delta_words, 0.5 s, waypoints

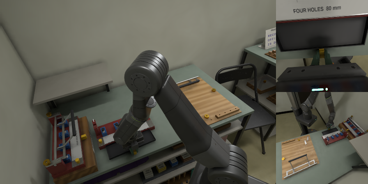R -103 827 521, 0 100 0, 93 0 38, 15. Base. Camera 851, -6 63 77, 99 10 0

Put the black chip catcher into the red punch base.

R left 10 up 1 away 21 cw 1 close 15 B500500500
